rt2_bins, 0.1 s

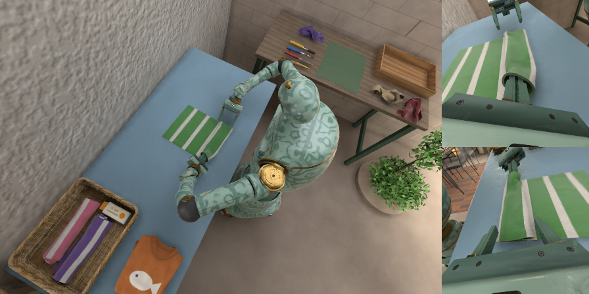R 383 -116 57, 0 87 -50, 100 3 4, 77. L 397 131 34, 0 -89 -45, -87 23 -44, 3. Base. Camera 232 576 1148, 9 -43 -90, -90 -43 12

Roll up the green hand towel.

0 126 129 125 128 128 123 13 128 128 128 128 128 128 241 128 128 128
